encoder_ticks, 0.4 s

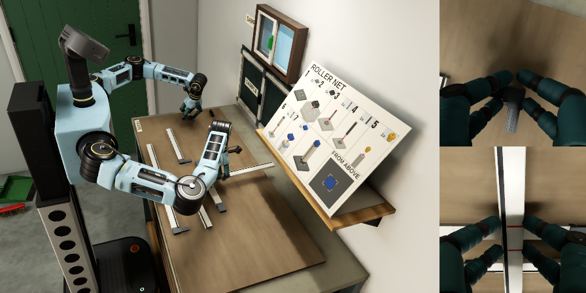R joints 72 36 -71 97 -104 100 -34, 487 -134 78, 0 0 -100, 3 -100 0, 21, tips 18 -19 130, 19 18 130, -19 18 130, -19 -19 130. L joints 88 51 -94 87 -103 101 52, 505 347 75, -10 33 -94, 96 29 -1, 3, tips 19 11 128, 19 -8 127, -19 -19 130, -19 18 130. Torso joints 657. Base. Camera 122 -1026 937, 30 74 -60, 94 -34 6
2866,2453,1241,3151,867,3181,1658,21,18,-19,130,19,18,130,-19,18,130,-19,-19,130,3053,2629,979,3042,879,3194,2644,3,19,11,128,19,-8,127,-19,-19,130,-19,18,130,657,0,0,2048

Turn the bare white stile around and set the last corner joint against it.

2895,2381,1204,3114,874,3168,1315,6,18,-14,128,19,9,127,-19,9,127,-19,-9,127,3055,2516,976,2940,847,3152,2491,3,19,12,128,19,-8,127,-19,-8,127,-19,8,127,657,0,0,2048
